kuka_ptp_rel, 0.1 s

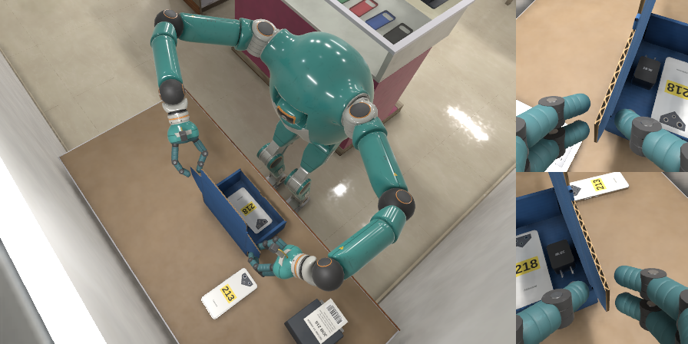R joints 122 65 -78 98 110 -45 83, 587 2 171, 31 68 -67, 91 -41 1, 19, tips 0 -19 145, 12 17 147, -12 17 147. L joints 105 83 -65 65 -42 82 -156, 612 320 168, 19 -70 -68, -96 -27 1, 18, tips 0 18 145, 12 -17 147, -12 -17 147. Torso joints 392. Base. Camera 830 462 1134, -36 -30 -89, -73 68 6

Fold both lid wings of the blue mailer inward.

R: PTP_REL {A1 0.13, A2 -0.32, A3 -0.03, A4 -0.32, A5 0.00, A6 -0.06, A7 0.05}
R: GRIP(10.8)
R: SET_thumb({thumb_x 0.0, thumb_y 2.7, thumb_z 0.0})
R: SET_index({index_x 0.0, index_y -2.5, index_z 0.1})
R: SET_middle({middle_x 0.0, middle_y -2.4, middle_z 0.1})
L: PTP_REL {A1 0.11, A2 -0.20, A3 0.03, A4 -0.03, A5 -0.12, A6 -0.06, A7 0.20}
L: GRIP(9.2)
L: SET_thumb({thumb_x 0.0, thumb_y -2.7, thumb_z 0.0})
L: SET_index({index_x 0.0, index_y 3.1, index_z 0.1})
L: SET_middle({middle_x 0.0, middle_y 3.1, middle_z 0.1})
